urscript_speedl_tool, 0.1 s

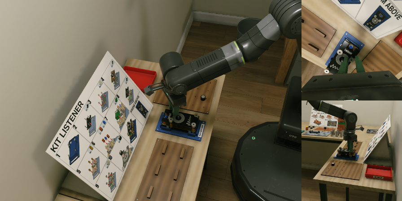R 16 929 700, 0 100 0, -38 0 92, 21. Camera 995, -6 78 63, 100 8 0

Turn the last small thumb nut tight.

speedl(in_tool([0.000, -0.003, 0.004, 0.00, -0.01, -1.09]), a=5)
rq_move(188)
